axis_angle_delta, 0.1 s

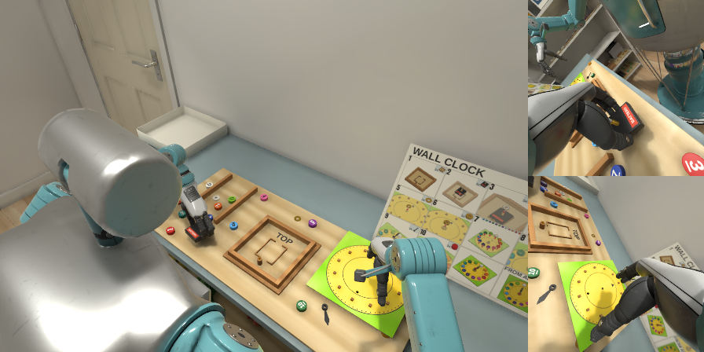R 479 -302 150, 0 0 -100, 82 57 0, 96, tips 15 -12 123, 21 106 124, 4 106 125. L 379 189 63, 0 0 -100, 14 99 0, 51, tips 15 -13 124, 21 -79 125, 4 -79 125. Base. Camera -8 -421 801, 58 52 -62, 64 -77 -4

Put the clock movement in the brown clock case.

right position: 0.0 0.0 0.0; rotation: 0.99 0.03 0.12 0.1; thumb: 0.0 0.0 0.0; index: 0.0 0.0 0.0; middle: 0.0 0.0 0.0
left position: 2.6 -5.4 0.9; rotation: 0.00 0.00 1.00 2.5; gripper: 3.6; thumb: 0.1 -1.7 -0.2; index: 0.0 1.1 -0.2; middle: 0.0 0.6 -0.1
